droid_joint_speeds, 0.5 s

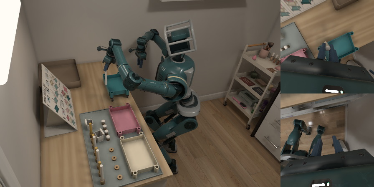R joints 106 58 -82 134 -69 99 49, 302 -197 129, 1 0 -100, 48 -88 0, 34. L joints 116 29 -85 88 -82 95 49, 512 102 248, 32 -7 -94, -21 -98 1, 13. Torso joints 251. Base. Camera 200 1363 1049, 4 -79 -61, -99 -10 7

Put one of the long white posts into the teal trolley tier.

[0.00, 0.00, 0.00, 0.00, 0.00, 0.00, 0.00, 0.69, -0.06, -0.69, 0.05, -0.73, -0.02, -0.10, -0.44, 1.00, 0.000, 0.000, 0.000, 0.000]
